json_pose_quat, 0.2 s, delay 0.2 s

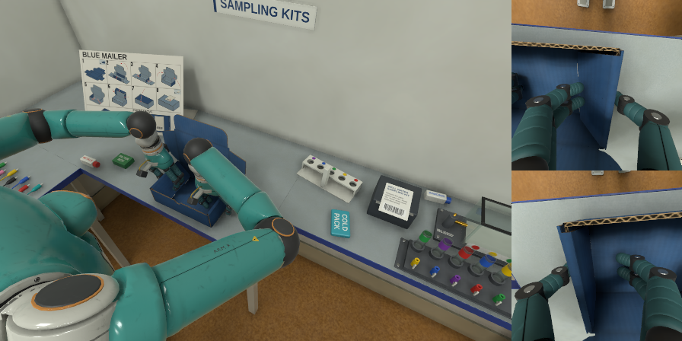R 451 -95 22, 7 -5 -100, 0 100 -5, 58, tips 0 -39 145, 12 35 146, -12 38 147. L 447 86 40, 6 -6 -100, -3 100 -6, 37, tips 0 28 146, 12 -26 147, -12 -25 147. Base. Camera 63 -462 724, 59 35 -72, 50 -87 -1
{"right": {"position": [0.451, -0.095, 0.022], "rotation": [0.037, 0.001, 0.999, -0.027], "gripper": 0.058, "thumb": [0.000, -0.039, 0.145], "index": [0.012, 0.035, 0.146], "middle": [-0.012, 0.038, 0.147]}, "left": {"position": [0.447, 0.086, 0.040], "rotation": [0.031, -0.017, 0.999, -0.030], "gripper": 0.037, "thumb": [0.000, 0.028, 0.146], "index": [0.012, -0.026, 0.147], "middle": [-0.012, -0.025, 0.147]}, "base": [0.000, 0.000, 0.000]}

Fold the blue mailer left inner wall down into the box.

{"right": {"position": [0.451, -0.094, 0.014], "rotation": [0.037, 0.001, 0.999, -0.034], "gripper": 0.070, "index": [0.012, 0.059, 0.147]}, "left": {"position": [0.447, 0.086, 0.030], "rotation": [0.022, -0.017, 1.000, -0.003], "gripper": 0.015, "thumb": [0.000, 0.017, 0.143], "index": [0.012, -0.020, 0.145], "middle": [-0.012, -0.018, 0.145]}}
